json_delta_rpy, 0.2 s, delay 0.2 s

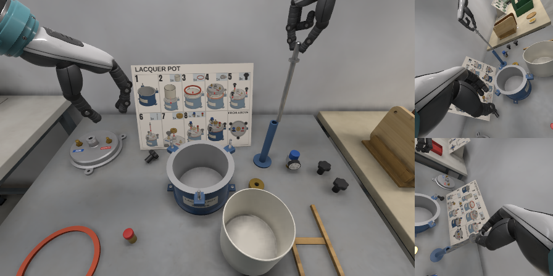R 620 -201 1152, 2 -1 -100, 71 71 1, 0, tips 15 37 124, 16 58 126, 7 45 63. L 460 177 1093, 0 0 -100, -66 75 0, 30, tips 15 -24 124, 21 -69 125, 4 -70 125. Base. Head 0 44. Camera 181 0 1291, 72 0 -69, 0 -100 0

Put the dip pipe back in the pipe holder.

{"right": {"position": {"x": 1.8, "y": 2.6, "z": 0.1}}, "left": {"grip": 0.32}}
